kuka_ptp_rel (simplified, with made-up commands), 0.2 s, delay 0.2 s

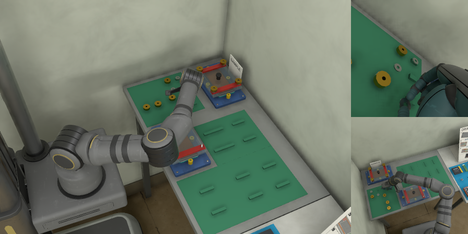R joints 37 77 84 97 -65 47 -21, 492 226 832, 0 0 -100, 28 96 0, 6, tips 15 25 91, 16 50 92, 5 37 57. Torso joints 476. Base. Camera 89 -765 1923, 23 62 -75, 94 -35 0

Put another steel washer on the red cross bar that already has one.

PTP_REL {A1 10.21, A2 -0.87, A3 3.68, A4 9.24, A5 1.48, A6 0.86, A7 -0.62}
GRIP(0.0)
SET_middle({middle_x 0.0, middle_y 0.5, middle_z -1.5})
